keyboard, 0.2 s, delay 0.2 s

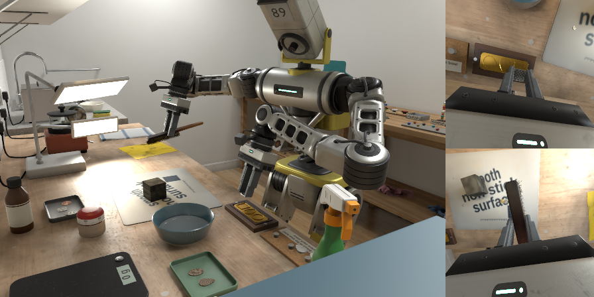R -181 285 1152, -24 96 -17, -59 -1 81, 24. L 64 381 883, -30 94 -16, -48 0 88, 24. Base. Camera 1324, 0 29 96, 100 0 0

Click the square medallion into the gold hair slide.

R> x24 L> a1 f9 x24
